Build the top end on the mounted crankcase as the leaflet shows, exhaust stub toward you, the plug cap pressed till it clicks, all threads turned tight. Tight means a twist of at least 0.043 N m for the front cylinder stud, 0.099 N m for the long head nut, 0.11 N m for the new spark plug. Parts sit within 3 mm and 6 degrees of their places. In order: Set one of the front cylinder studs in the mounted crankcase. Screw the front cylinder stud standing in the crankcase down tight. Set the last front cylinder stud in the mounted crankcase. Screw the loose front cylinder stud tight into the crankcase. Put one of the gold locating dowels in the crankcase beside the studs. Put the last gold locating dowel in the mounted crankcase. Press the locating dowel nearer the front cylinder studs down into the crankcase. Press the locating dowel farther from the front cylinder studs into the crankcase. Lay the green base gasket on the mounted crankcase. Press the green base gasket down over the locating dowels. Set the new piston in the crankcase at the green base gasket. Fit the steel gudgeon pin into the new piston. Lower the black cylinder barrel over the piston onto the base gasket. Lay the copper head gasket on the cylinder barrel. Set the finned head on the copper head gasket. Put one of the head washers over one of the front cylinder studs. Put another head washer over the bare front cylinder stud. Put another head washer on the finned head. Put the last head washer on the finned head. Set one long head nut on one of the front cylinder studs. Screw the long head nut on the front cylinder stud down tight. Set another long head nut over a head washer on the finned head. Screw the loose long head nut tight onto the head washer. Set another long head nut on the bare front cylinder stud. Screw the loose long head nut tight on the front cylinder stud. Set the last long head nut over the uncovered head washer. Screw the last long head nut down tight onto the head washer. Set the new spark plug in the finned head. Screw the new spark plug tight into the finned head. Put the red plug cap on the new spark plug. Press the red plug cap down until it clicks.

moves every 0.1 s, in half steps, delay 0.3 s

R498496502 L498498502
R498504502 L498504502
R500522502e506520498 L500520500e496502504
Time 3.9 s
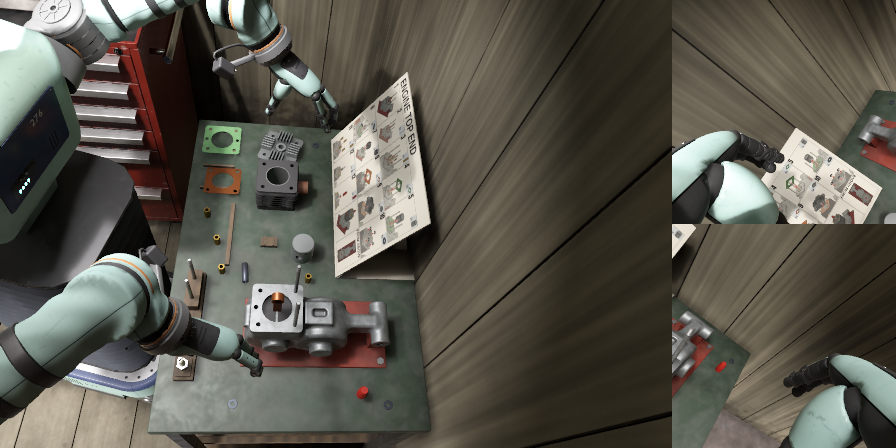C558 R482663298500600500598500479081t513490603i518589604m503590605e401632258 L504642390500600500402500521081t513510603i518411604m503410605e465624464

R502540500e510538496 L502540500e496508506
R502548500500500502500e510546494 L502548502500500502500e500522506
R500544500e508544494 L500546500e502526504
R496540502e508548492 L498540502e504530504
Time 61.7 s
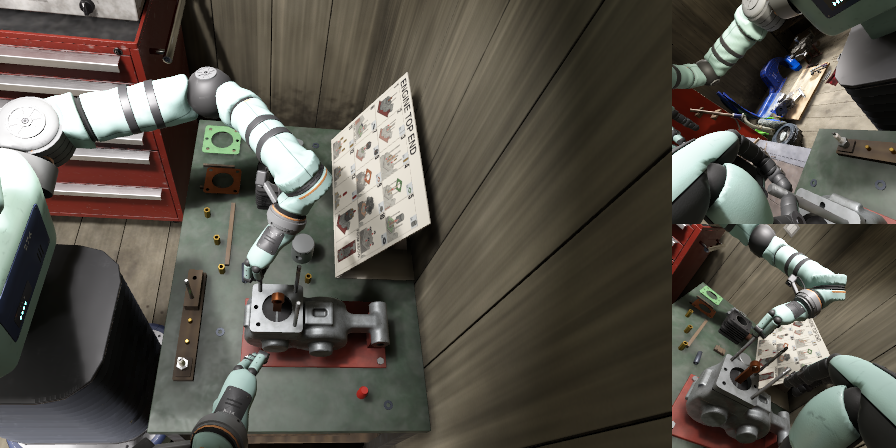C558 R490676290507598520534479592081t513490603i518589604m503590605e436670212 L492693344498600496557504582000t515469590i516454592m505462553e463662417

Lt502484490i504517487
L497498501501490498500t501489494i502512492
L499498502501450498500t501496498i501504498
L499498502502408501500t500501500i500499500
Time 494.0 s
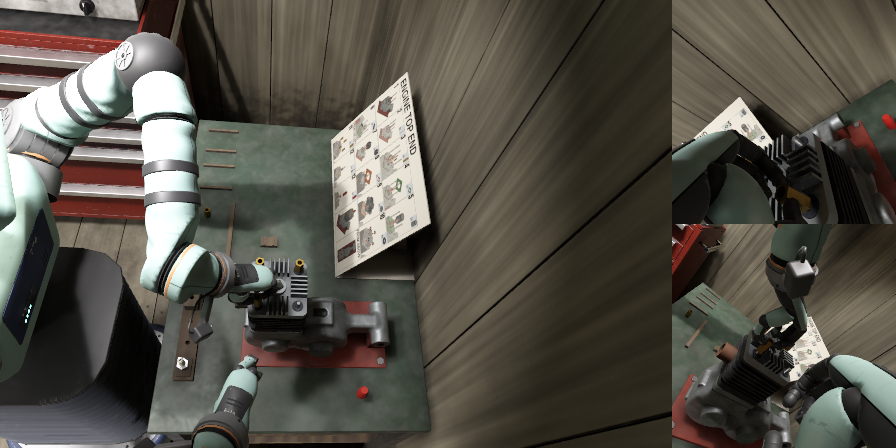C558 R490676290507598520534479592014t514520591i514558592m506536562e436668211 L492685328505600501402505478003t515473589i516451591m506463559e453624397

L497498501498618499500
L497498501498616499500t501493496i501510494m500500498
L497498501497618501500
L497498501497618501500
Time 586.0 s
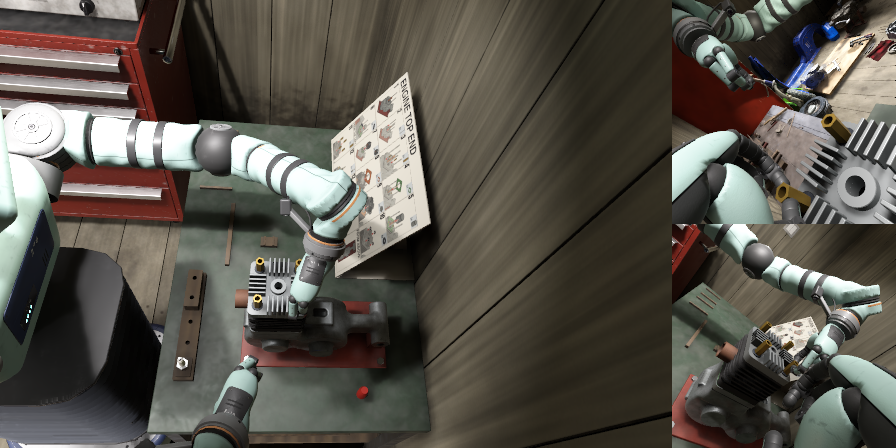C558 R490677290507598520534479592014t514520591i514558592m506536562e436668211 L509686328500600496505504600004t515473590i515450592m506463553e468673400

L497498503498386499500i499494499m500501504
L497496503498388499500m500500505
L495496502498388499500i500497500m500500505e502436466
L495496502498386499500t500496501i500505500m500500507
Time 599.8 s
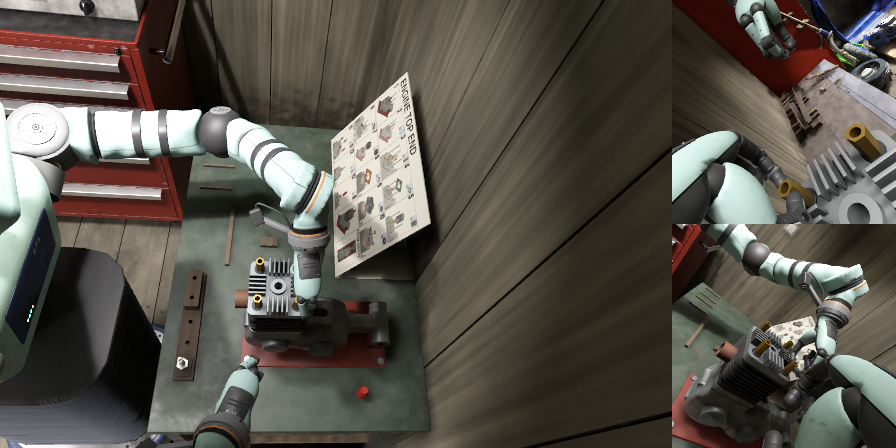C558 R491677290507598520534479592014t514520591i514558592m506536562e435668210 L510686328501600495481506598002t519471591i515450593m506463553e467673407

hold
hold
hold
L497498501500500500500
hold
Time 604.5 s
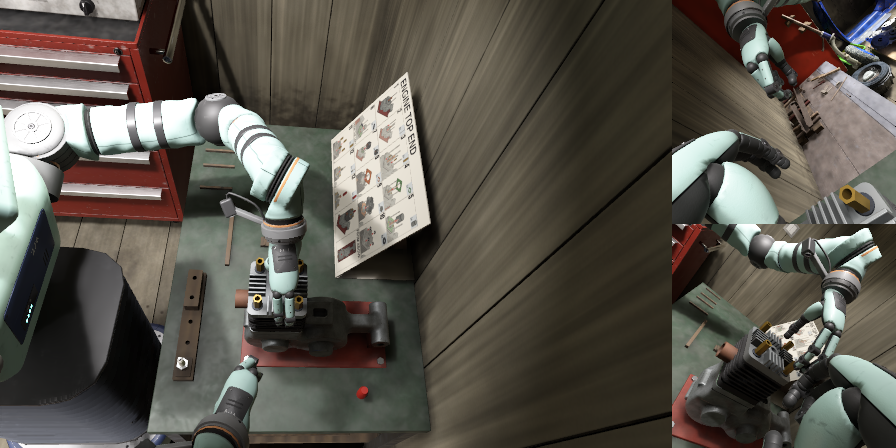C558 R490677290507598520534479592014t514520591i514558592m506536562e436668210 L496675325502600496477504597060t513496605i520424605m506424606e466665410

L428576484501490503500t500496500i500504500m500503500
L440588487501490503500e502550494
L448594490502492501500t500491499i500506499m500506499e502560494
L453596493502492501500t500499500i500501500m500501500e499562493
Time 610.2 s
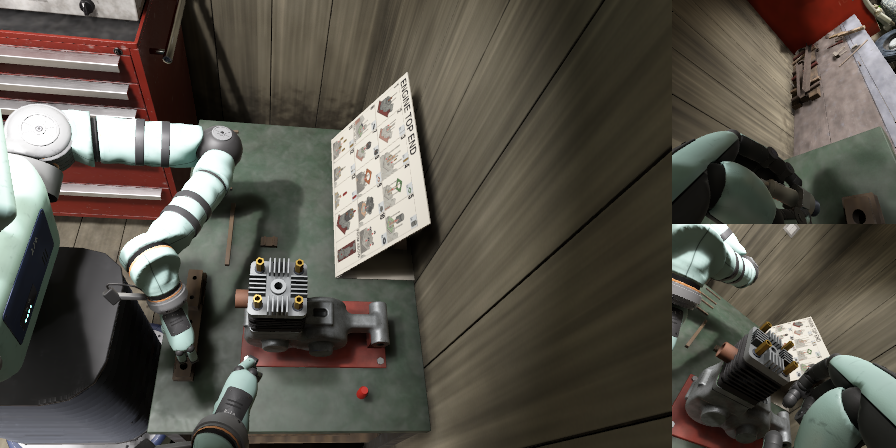C558 R490677289507598520534479592014t514520591i514558592m506536562e436668211 L460715317500600500444500583014t513476604i520448605m506450605e466680408

L517408512500492500500
L517408512500492500500
L521408511500494500500e491446505
L528412516500494500500e491456507
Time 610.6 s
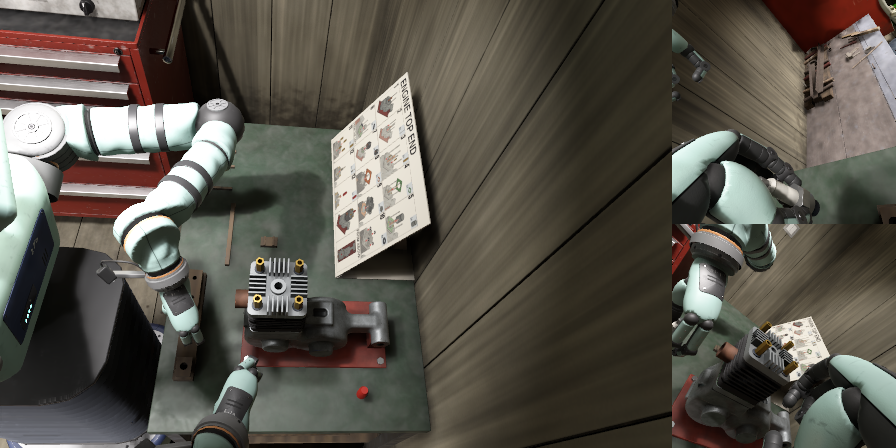C558 R490677289507598520534479592014t514520591i514558592m506536562e436668211 L464695319500600500440500580013t513475604i520448606m504451605e466664409

L542424523500492500500
L558438532501490498500
L569458536499492497500
L577476540498492499500
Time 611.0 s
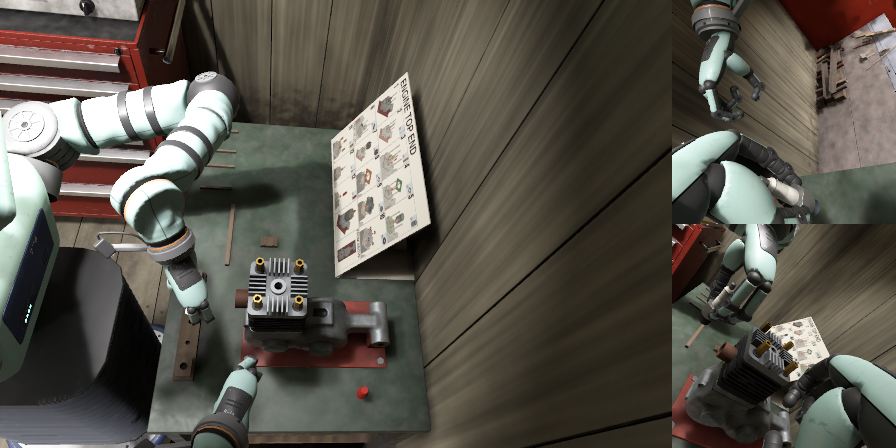C558 R490677289507598520534479592014t514520591i514558592m506536562e436668211 L470676322499600500436500577013t513475604i520448606m504451605e464652411

L580490541500492500500
L578498540501492498500
L566512535501494498500e505536509
L547526527501494498500
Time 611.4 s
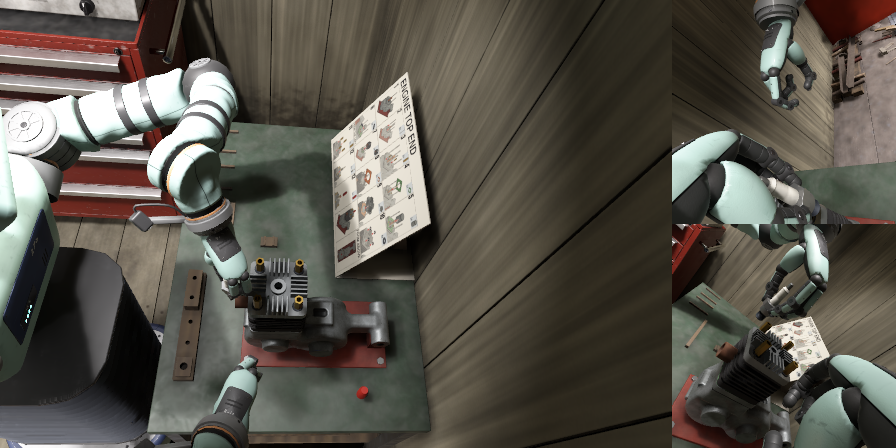C558 R490677290507598520534479592014t514520591i514558592m506536562e436668211 L486668329499600500431500572013t513475604i520448606m504451605e463653415

L524542515t502482494i498513495m501505498
L507546505
L497528501500498500500
hold
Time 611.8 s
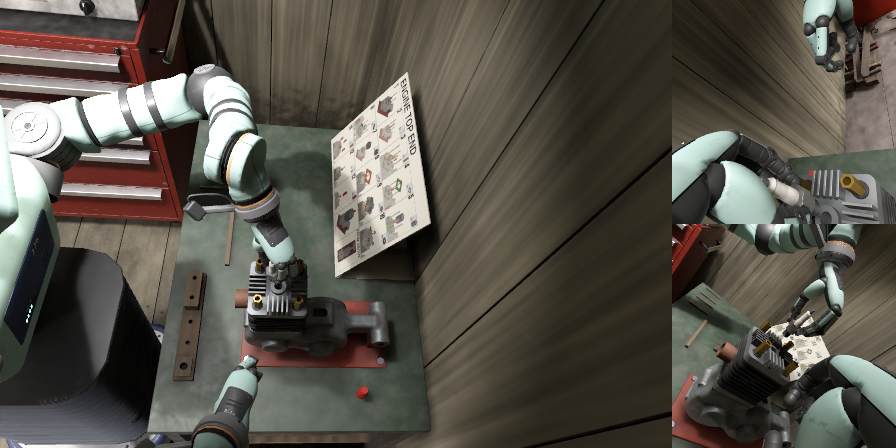C558 R491677289507598520534479592014t514520591i514558592m506536562e436668211 L500673336499600500428499569013t513475604i520448606m504451605e463660417

L497498501
Lt502487496i497510497m500503499
hold
L497496503
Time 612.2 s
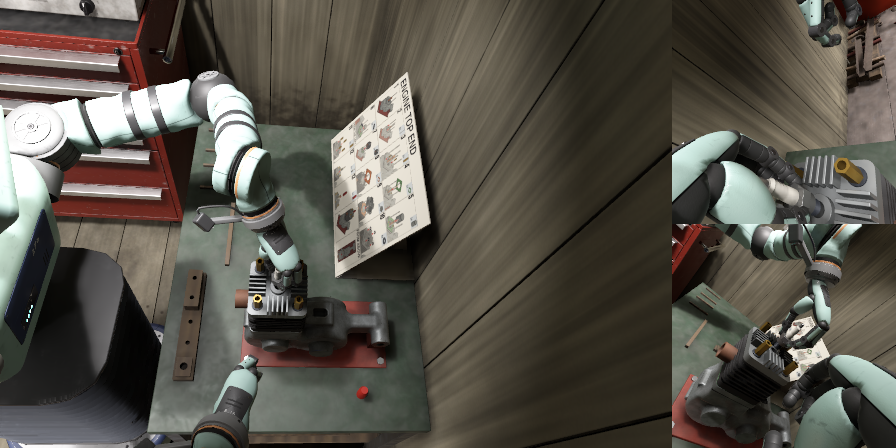C558 R490676289507598520534479592014t514520591i514558592m506536562e436668211 L500678336500600500427499568013t513475604i521448605m506450605e463662418

hold
L498502504499500497500
L498508504497500497500
L498508504
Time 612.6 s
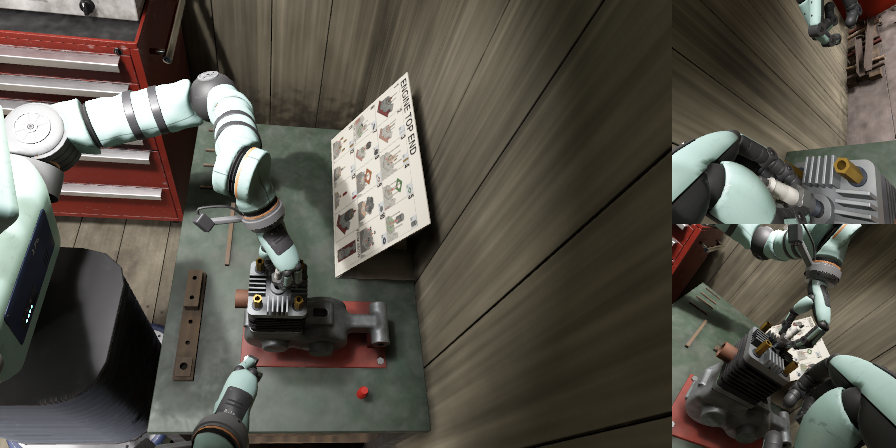C558 R490677290507598520534479592014t514520591i514558592m506536562e436668211 L500679336500600500427499568014t513475604i520448606m506450605e463662418

L498506504
L497506501
L497504501
Lt502486496i498512496m500505498
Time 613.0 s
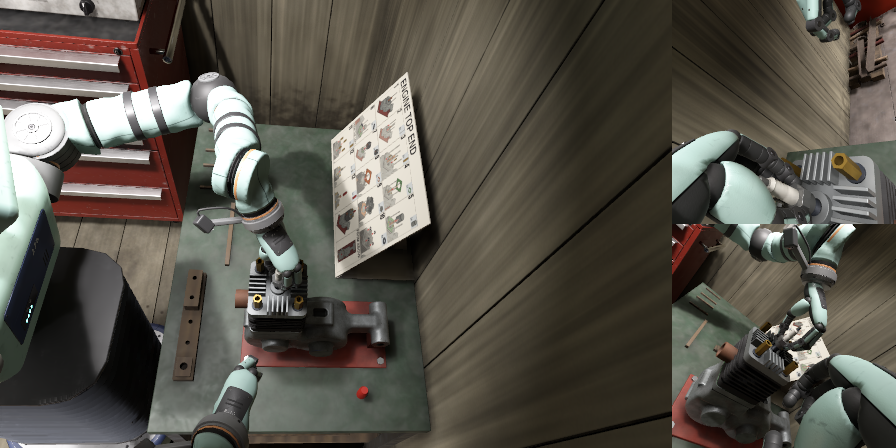C558 R490677290507598520534479592014t514520591i514558592m506536562e436668211 L501681337501600499427501568014t513475604i520448606m506450605e463664419

L497498503t502488496i498511496m500504498
hold
hold
hold
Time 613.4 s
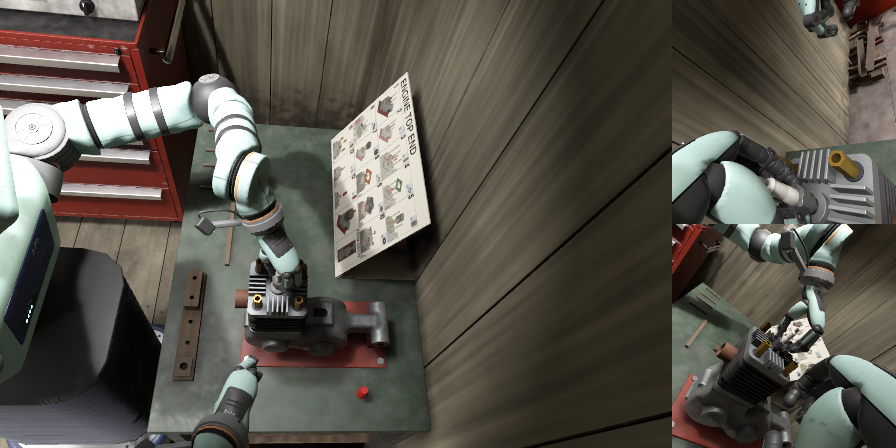C558 R490677289507598520534479592014t514520591i514558592m506536562e436668211 L501682336501600499427501568014t513475604i520448606m506450605e463665419

hold
hold
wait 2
L497500503t502488497i499510497m500502500
L495504502500508500500i499509497
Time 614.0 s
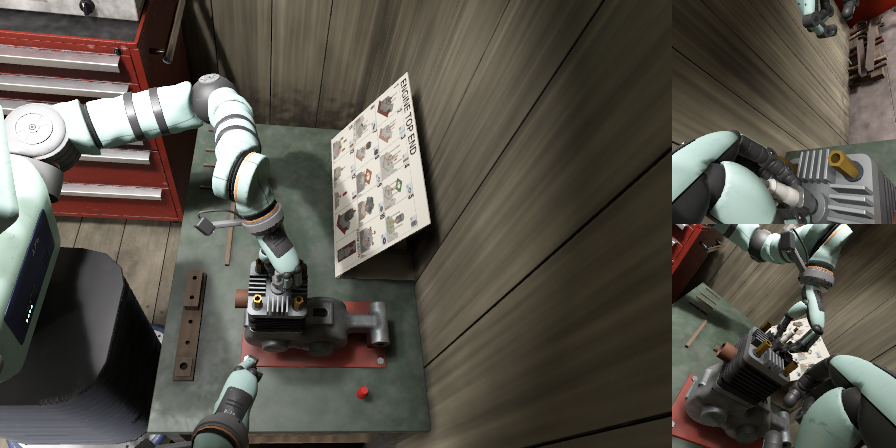C558 R490677289507598520534479592014t514520591i514558592m506536562e436668211 L500682336501600499427501568014t513476604i520448606m506450605e463665419

L495502502502542501500t502489497
L493498501503580503500t502489497i498511496m500504498
L493498501501598503500t502489497e512542468
L493498501500600500500t503488496i497513495m499506497
L492498503498600499500
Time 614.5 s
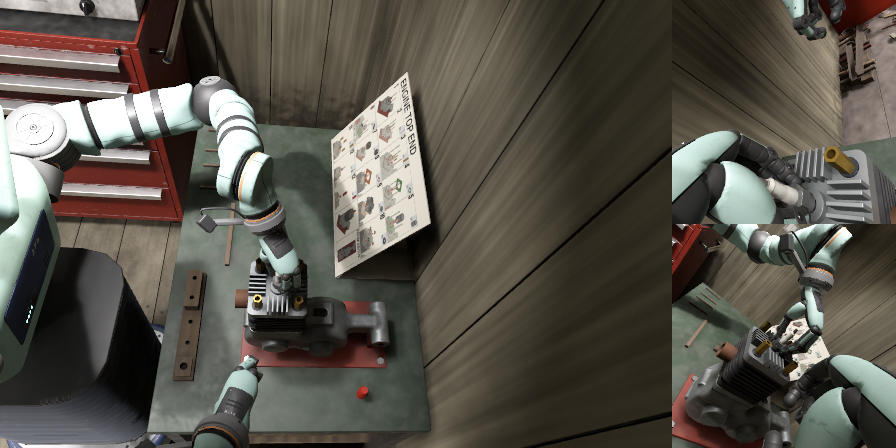C558 R491677289507598520534479592014t514520591i514558592m506536562e436668210 L500682336500600500444500583014t513475604i521447606m506449606e464669418

L492496503500602500500i498512496
L494496504500602500500m500505498
L493498506498594499500t503491498i499509498m500504499
L495496507498558499500t501497499i499503499m500501499
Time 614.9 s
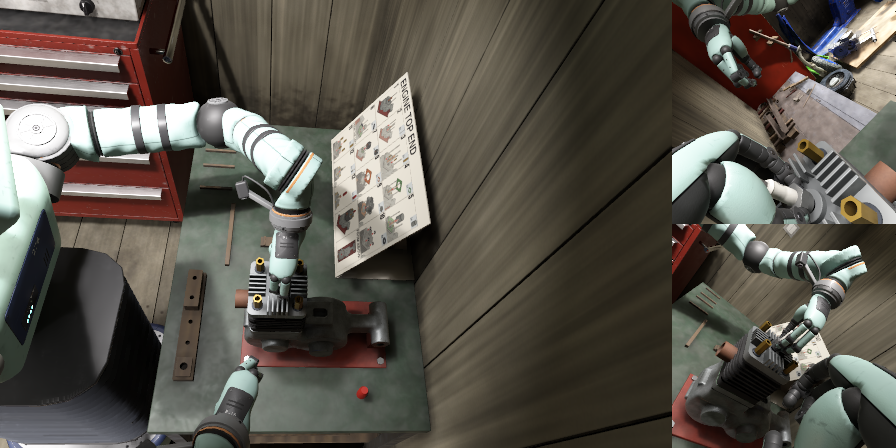C558 R491677289507598520534479592014t514520591i514558592m506536562e436668210 L500683336500600500515500599014t512475604i519448606m505449605e467672407

Lt501500500i499499500m500499500
L495498507501504498500t500501500i499498500m500498500
Lt501501500i500498500m500498500
Lt501502500i500498500m500498500
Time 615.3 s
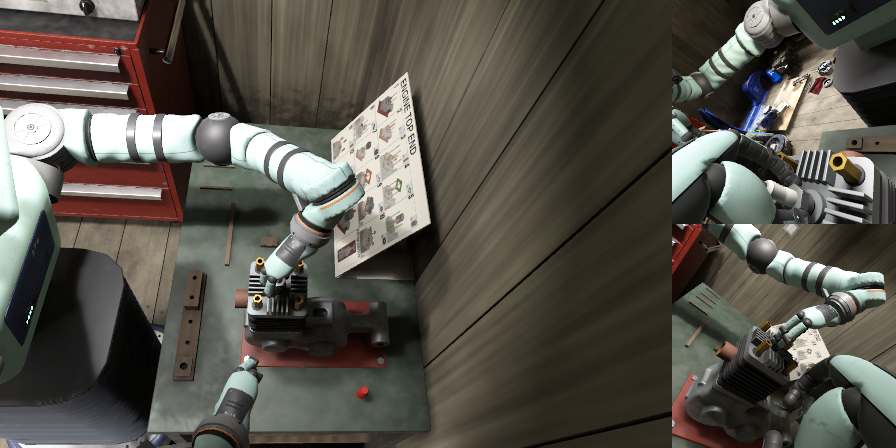C558 R490677289507598520534479592014t514520591i514558592m506536562e436668211 L500682336500600500564500577015t511476604i520447606m505449605e468667398

Lt501506500i500493500m500493500
Lt501507500m501491499
Lt501504500i500495499
Lm501497500
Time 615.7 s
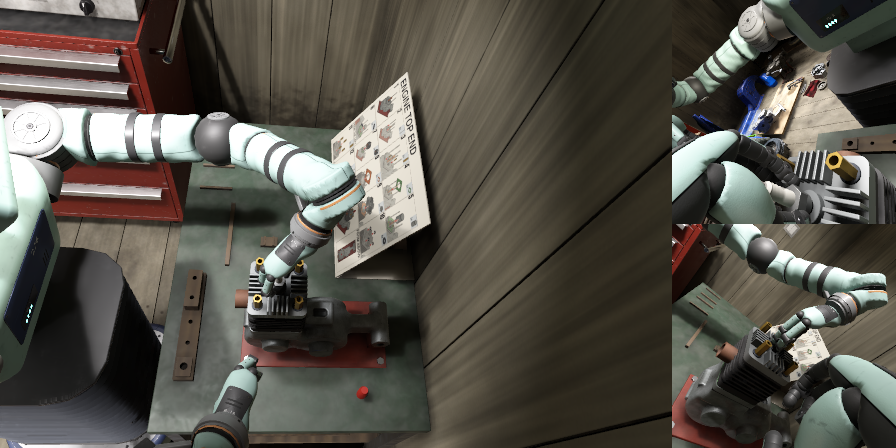C558 R490677290507598520534479592014t514520591i514558592m506536562e436668211 L500683336500600500565500576020t512478604i519445606m504445606e468667397

L497496501500492500500
L497496501500450500500i501500500m500501500
L497496503500406500500m500501500e491538566
L498492506500388500500
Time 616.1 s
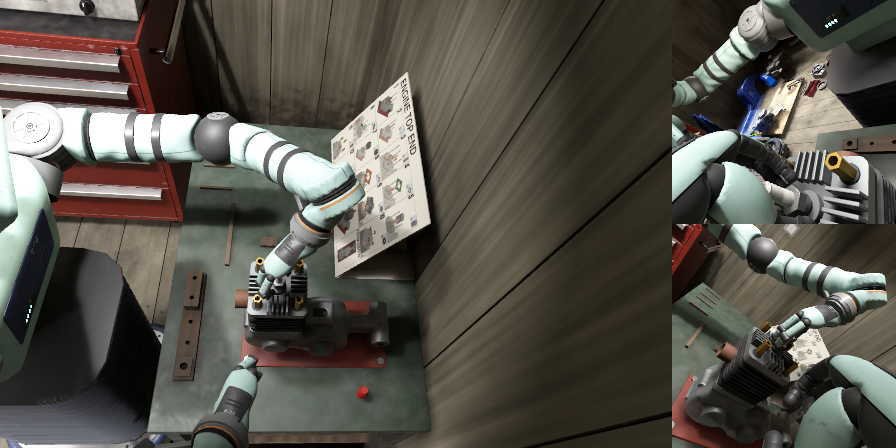C558 R490677290507598520534479592014t514520591i514558592m506536562e436668211 L500683336500600500564500577032t512483604i519439605m505437605e468667398

L496486505498384499500
L496486500498384499500e484482556
L498486499498384499500e487460536
L498486499498384499500e491440516
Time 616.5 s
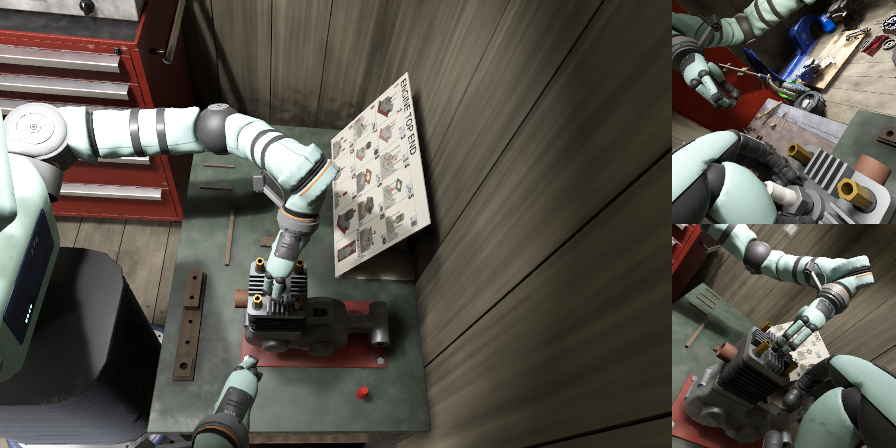C558 R490677290507598520534479592014t514520591i514558592m506536562e436668210 L500682337500600502500498600031t513483604i520439605m505438605e465671413

L498486499498384499500
L497490501497382501500
L497492501498382499500t500498500i500502500m500503500
L497496501500384500500t500496500i500505500m500505500
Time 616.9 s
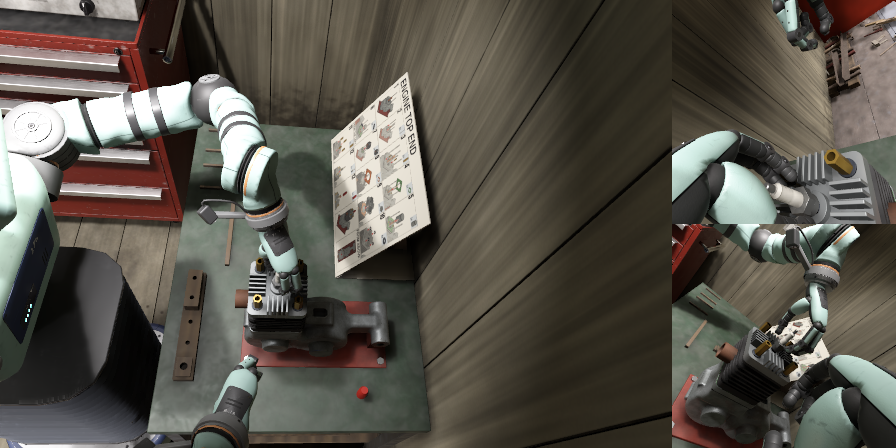C558 R490677290507598520534479592014t514520591i514558592m506536562e436668211 L500680336500600501423499564031t513483604i520439605m505439605e463658417

L500496500500382500500
L500496500500382500500t500497500i500505500m500505500
L497496501502382501500t500497500i500505500m500505500
L495498502502382501500i500505500m500505500e444428358
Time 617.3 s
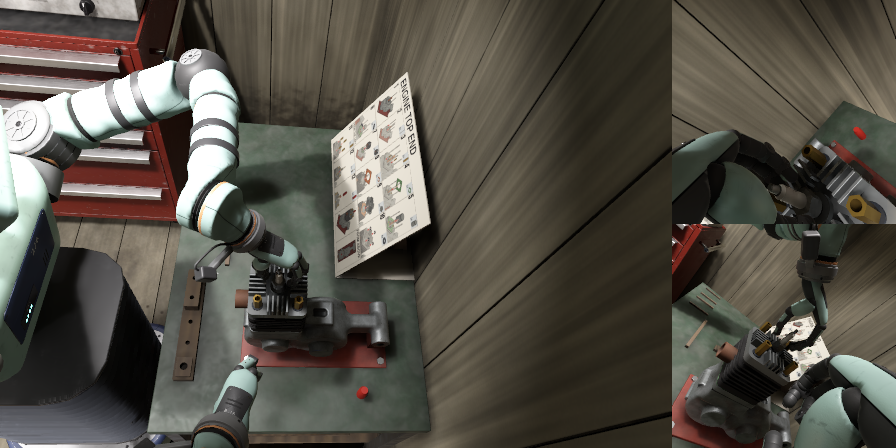C558 R490677290507598520534479592014t514520591i514558592m506536562e436668211 L500679336499600500402499480026t513480604i520442605m505442605e459635402

L495496502501398498500t500497500i500505500m500505500e439448365
L497490501499482497500t500497500i500505500m500505500
L498496504498572499500t500497500i500505500m500505500
L499498508498610499500t500497500i500505500m500505500
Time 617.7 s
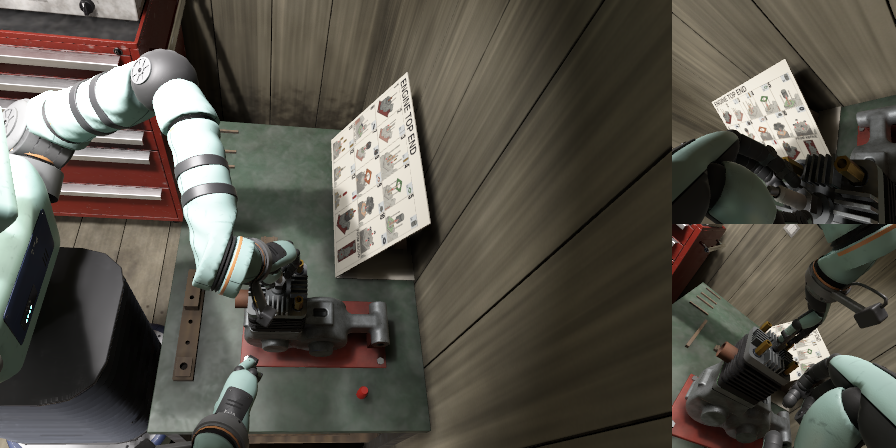C558 R491676289507598520534479592014t514520591i514558592m506536562e436668211 L500679336499600500453500412017t513477604i520448605m505447605e448619374

L498498506498616499500t500496501i499500500m500499500
L497498501500616500500m500498500
L497496497500618500500t500496500
L496496498500618500500t500494500
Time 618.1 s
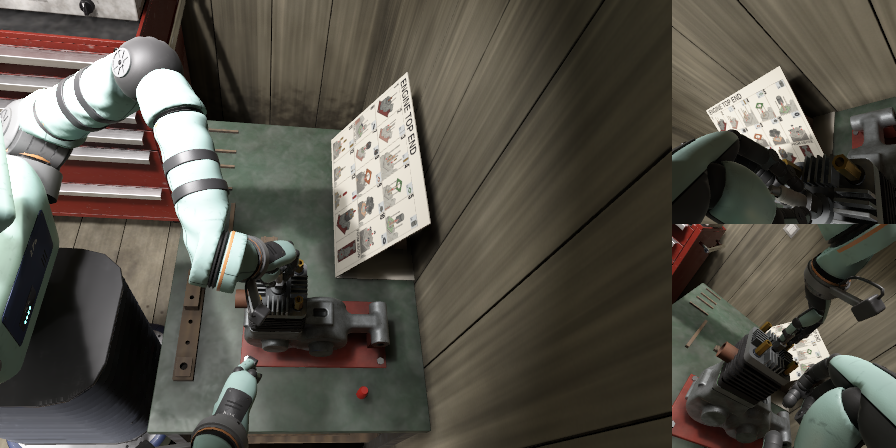C558 R490677290507598520534479592014t514520591i514558592m506536562e436668211 L500679336500600500417500445009t513474604i521452606m505453605e452622395

L497498503500616500500t500493500
L498500506497616501500t500497500i500501500m500501500
L500500504497616501500t500495498i500503499m500504499
L501500503499616502500t500491496i499506498m500507497
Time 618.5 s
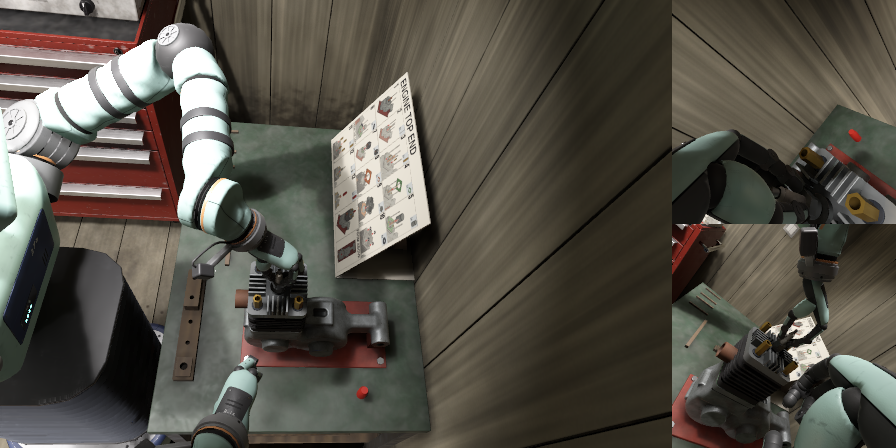C558 R490677289507598520534479592014t514520591i514558592m506536562e436668210 L500679336500600501405500530007t513470605i520451606m505450606e457639417

L499500502499618502500t500487494i499508497m499508496e530580476
L497498501499618502500m499506497
L497498501499612502500t499487495i499509497m500507497
L496498500497588501500
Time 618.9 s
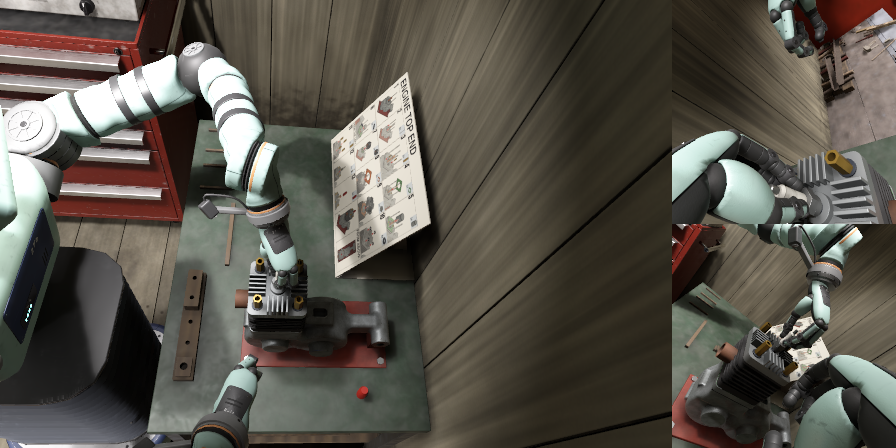C558 R490677290507598520534479592014t514520591i514558592m506536562e436668211 L500679337500600501462499593004t514468605i520451606m505451605e462656420

L496498500500564500500i498507498
L494498499501552498500
L493496501502548501500e509504443
L493496501502532501500t499491497i499504498m500504498e512540438
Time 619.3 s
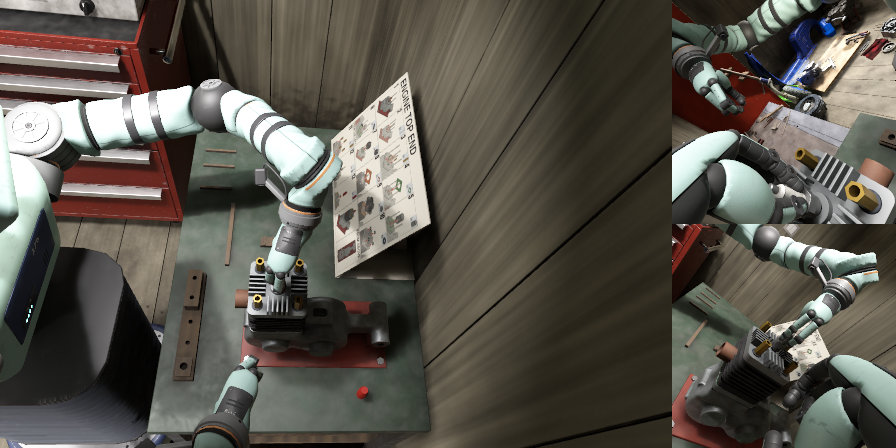C558 R491677289507598520534479592014t514520591i514558592m506536562e436668210 L500679336500600499535501594003t515468604i521453605m505452605e466661407

L496498500502470501500t500497499i500501499m500502499e507564490
L495498502502410501500t501500500i501499500m500499500
L497498503503386499500t501500499i500498500m500498500e487536571
L497498501500382500500t501501500i500497501m500498500
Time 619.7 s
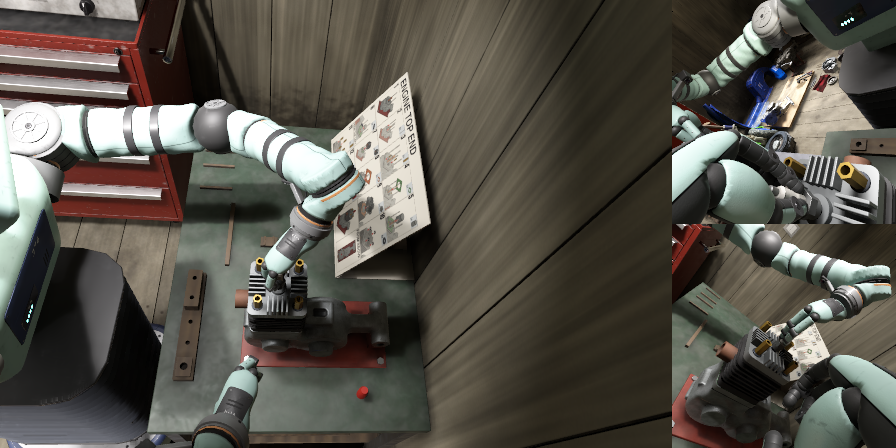C558 R491677289507598520534479592014t514520591i514558592m506536562e436668211 L500679336500600500557500582004t514469605i520454605m506452605e468668400

L497498501498382499500t501502499i500497500m500498499
L497498501498382499500t500505500i500494500m500496499e487468540
L498498499498384499500t499505500m500496500
L498498499498384499500m500498500
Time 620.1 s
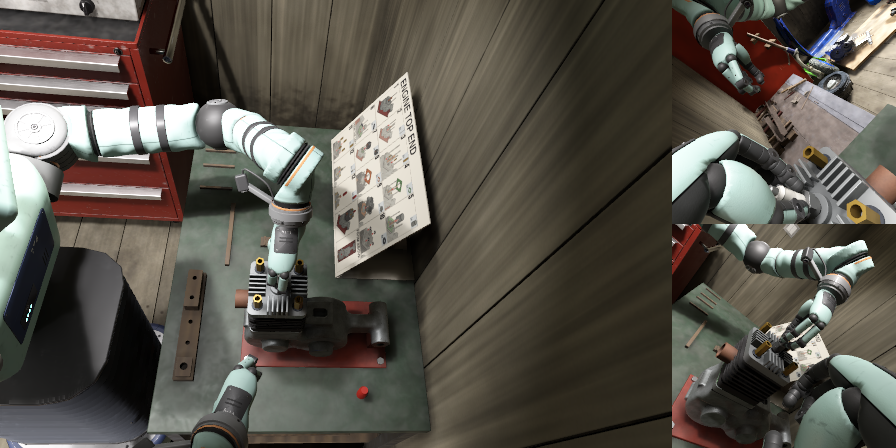C558 R490676290507598520534479592014t514520591i514558592m506536562e436668210 L500679336500600501476499597008t514470604i520451605m506449605e465670415

L497496501500384500500i500499500
L497496501499384502500t499497500i500503500m500503500
L498496499498382499500t499495500i500504500m500504500
L498496499500382500500i500504500m500504500
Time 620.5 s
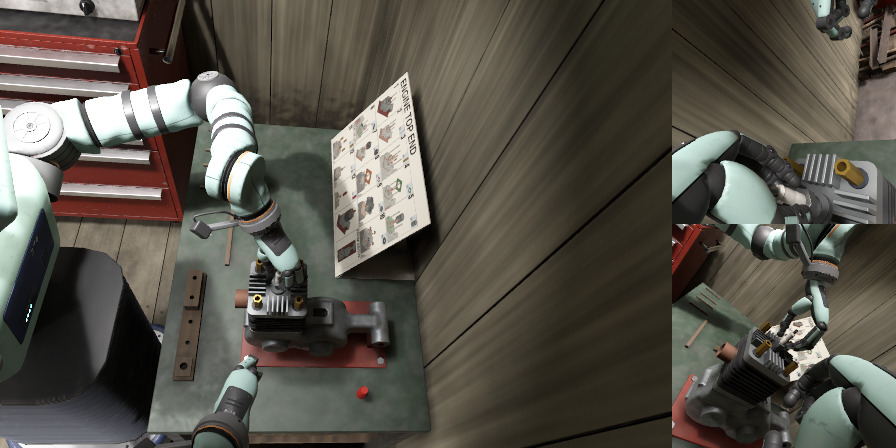C558 R490677290507598520534479592014t514520591i514558592m506536562e436668211 L500679336500600501410499543017t514475604i520446605m506445605e463654415

L497496501500382500500t500496500i500505500m500505500
L497496501502384501500t500501500i500505500m500504500e455414376
L497496503502386501500i500505500m500505500e440424361
L497494503501402498500i499505500m500504500e442452372
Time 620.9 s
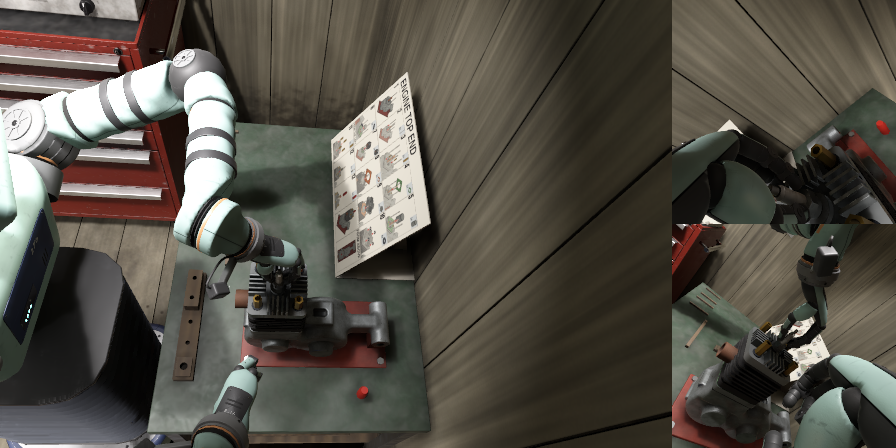C558 R490677289507598520534479592014t514520591i514558592m506536562e436668211 L500679336499600500410499457010t512472605i520450605m506449605e458631395

L499494502499484497500i499500500m500505500
L498496504499572497500t501496499i499502499m499501499
L498498506498612499500t501491498i499505498m499504498
L497498501500620500500t501486496i498507497m499504497
